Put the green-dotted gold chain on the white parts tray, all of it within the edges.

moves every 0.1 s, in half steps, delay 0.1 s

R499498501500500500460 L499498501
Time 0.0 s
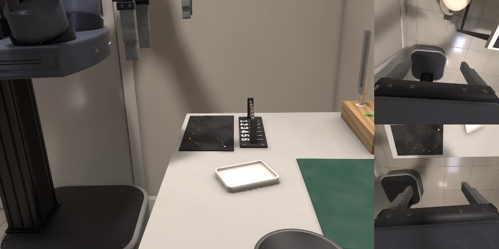C521 R479523405500600500496500400110e427416440 L499517509500600500496500400110e456419562

R504500504499500496460
R515506507499502490460
R534514512499502484500
R554522518499502482500
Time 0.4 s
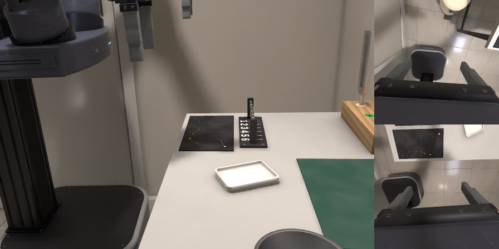C521 R483524406506600499495500400098e427416439 L499517509500600500496500400110e456419562

R572530522497504477460
R585536524497504475460
R590540526497504475460
R592542525497504475460
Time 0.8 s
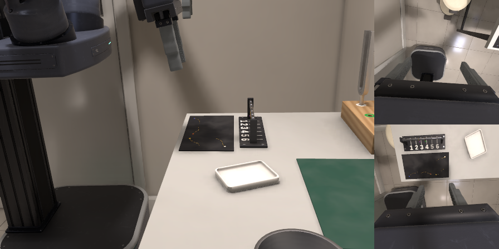C521 R497531410520598498492500400047e432419438 L499517509500600500496500400110e456419562

R582546521497504475471
R573550518499504476500
R559546512497502477500
R545542506497502480500
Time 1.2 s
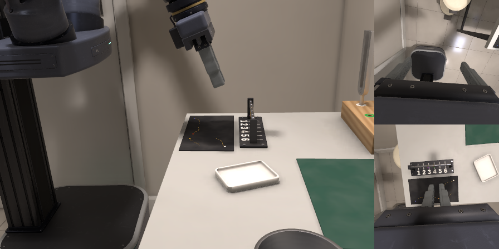C521 R514541414536593496490500401011e442427435 L499517508500600500496500400110e456419562

R530534505499502484500
R517524503499502490500
R507512501
hold
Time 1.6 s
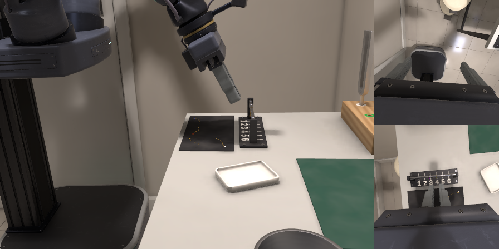C521 R520549415545589495488500401011e447434431 L499517508500600500496500400110e456419562

hold
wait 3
R497496503
hold
R497496503
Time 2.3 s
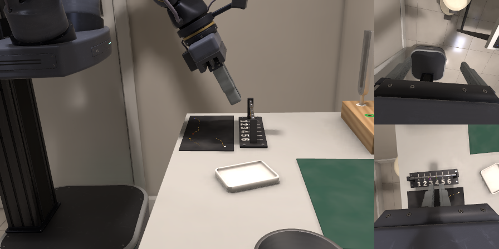C521 R520548415545589495488500401011e447434431 L499517508500600500496500400110e456419562

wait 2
R501504501
R507514501
R513524499500500497500
R516528499
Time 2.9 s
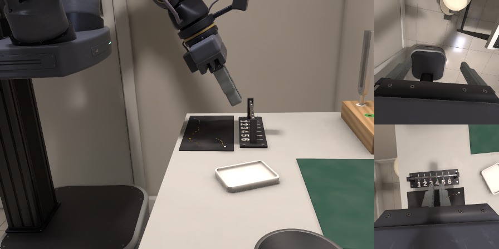C521 R521550415545589495488500401011e448435431 L499517509500600500496500400110e456419562

R514528497
R513524499
R508520500
R507516501
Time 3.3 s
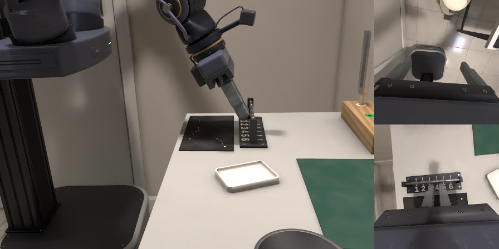C521 R524556414546589495488500401011e451441429 L499517508500600500496500400110e456419562

R504510501
R503504500
R501500501
hold
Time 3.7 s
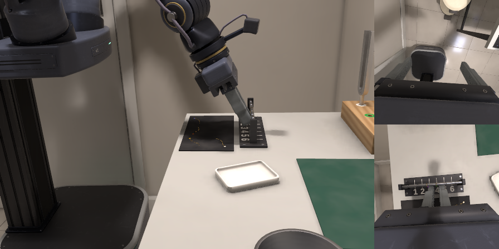C521 R526559414546589495488500401011e453443429 L499517508500600500496500400110e456419562

R499498501
R499498501500500500489
hold
hold
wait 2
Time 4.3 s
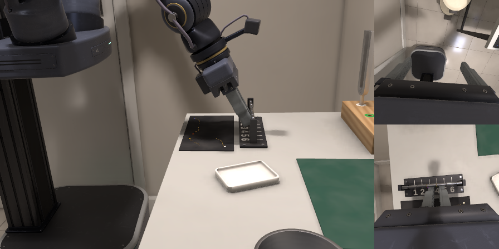C521 R526559414546589495488500401003e453444429 L499517508500600500496500400110e456419562

hold
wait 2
R494492503
R490484501
R486472503
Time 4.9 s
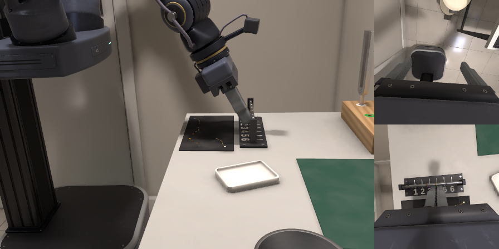C521 R525558414546589495488500401003e453443429 L499517508500600500496500400110e456419562

R483462503
R487448504
R490434501
R494424491500500506500
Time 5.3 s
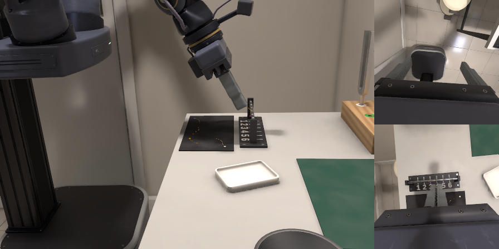C521 R523550414546589495488500401003e449437430 L499517508500600500496500400110e456419562

R496420476500500511500
R496438445500502514500
R494464419500502514500
R491490405500500517500
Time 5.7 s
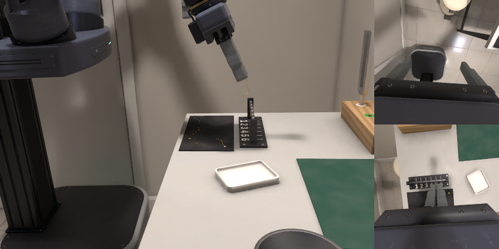C521 R522536406539592494488499401003e444430433 L499517509500600500496500400110e456419562

R491504405500500517500
R491518408498500518500
R490530415498502518500
R489538426498502518500
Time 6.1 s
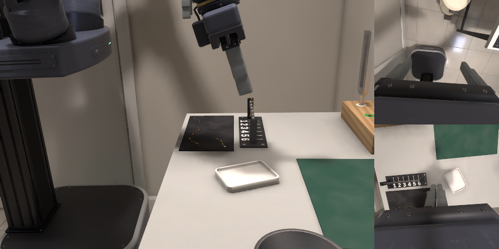C521 R520538386526596495488498401003e448439427 L499517508500600500496500400110e456419562

R491540442498500518500
R492538457498500516500
R493534467498500516500
R493522479498500513500
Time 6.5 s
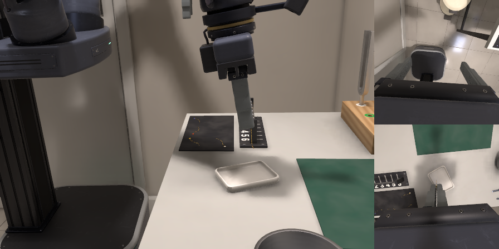C521 R519547374514599494488496401003e455454423 L499517508500600500496500400110e456419562

R496514490498500513500
R497506497
hold
hold
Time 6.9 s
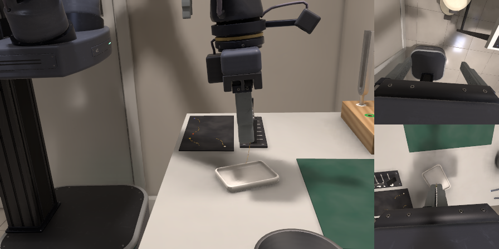C521 R518550372506600494488495401003e459463423 L499517509500600500496500400110e456419562

R499496501
hold
hold
hold
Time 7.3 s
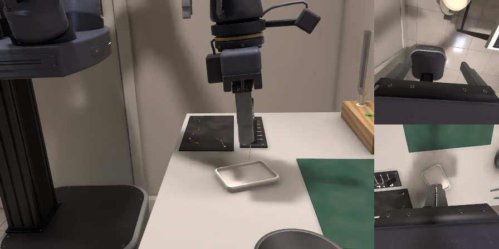C521 R518550372507600494488495401003e459463423 L499517508500600500496500400110e456419562

hold
R499506501
R500514503
R497528503
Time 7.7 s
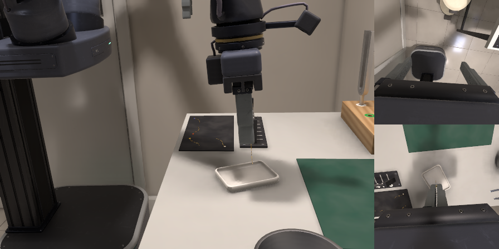C521 R519551372507600494488495401003e459463423 L499517509500600500496500400110e456419562

R496534501500502500500
R492538500
R490532498500500500500
R490526498
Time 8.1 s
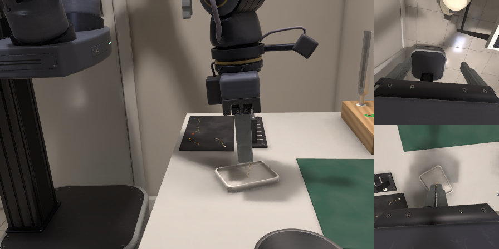C521 R518559371506600494488495401003e459468422 L499517508500600500496500400110e456419562

R493518499
R494512500
R496506501
R496502501
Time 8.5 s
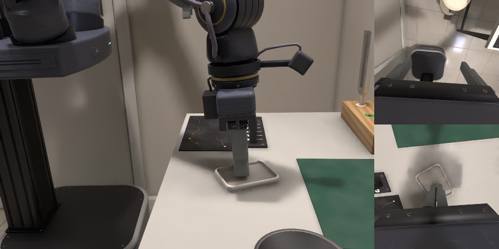C521 R517563371506600494488495401003e459470421 L499517508500600500496500400110e456419562

hold
hold
hold
R499496501500500500510
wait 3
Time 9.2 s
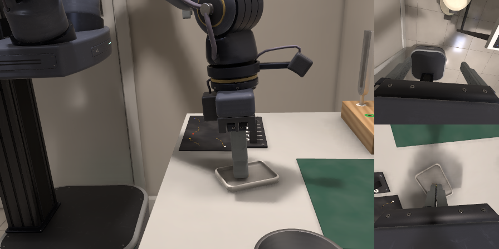C521 R517563371506600494488495401003e459471421 L499517508500600500496500400110e456419562

hold
hold
R497492503
R497484503
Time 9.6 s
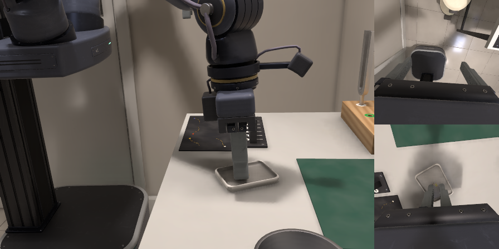C521 R516563371506600494488495401013e459470421 L499517508500600500496500400110e456419562

R497468506
R496452507
R494432506500500500540
R493418507500500500540
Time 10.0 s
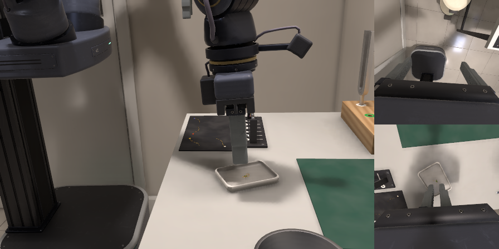C521 R516555371506600494488495401013e458466422 L499517508500600500496500400110e456419562

R493414507500500500540
R493424507500500500540
R494442506500500500540
R496460504500500500540
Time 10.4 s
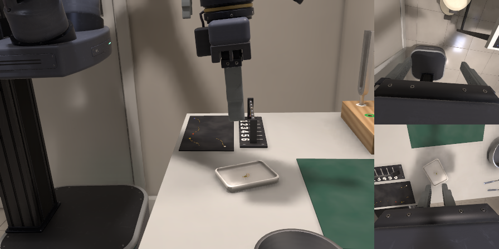C521 R515539372507600494488495401031e455454424 L499517509500600500496500400110e456419562

R496476504501500501540
R497490503500500500540
R499496501500500500540
R499498501500500500540
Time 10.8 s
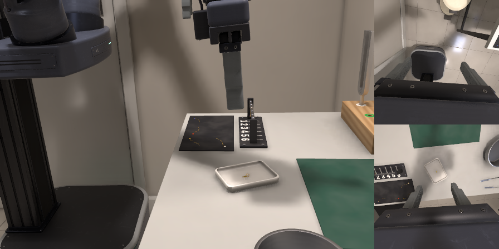C521 R515535372506600494488495401071e454451424 L499517508500600500496500400110e456419562

R497498503500500500532
hold
hold
R499498501
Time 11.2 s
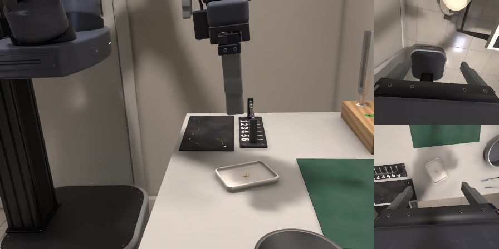C521 R515535372506600494488495401110e454451424 L499517508500600500496500400110e456419562

hold
hold
hold
hold
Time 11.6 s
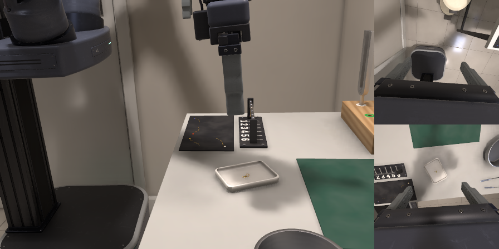C521 R515536372506600494488495401110e454452424 L499517508500600500496500400110e456419562

hold
hold
hold
hold
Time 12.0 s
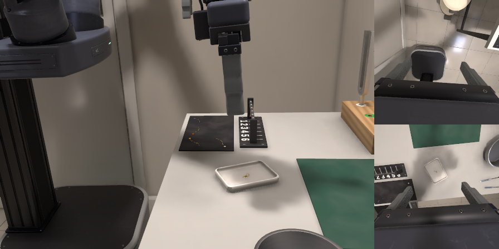C521 R515536372506600494488495401110e454452424 L499517508500600500496500400110e456419562

hold
hold
hold
hold
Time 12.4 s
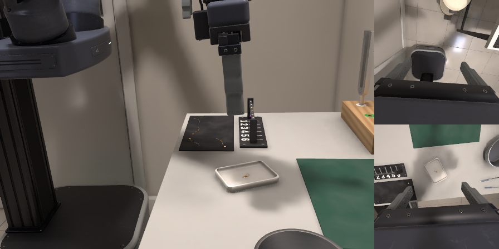C521 R515536372506600494488495401110e454452424 L499517508500600500496500400110e456419562

done
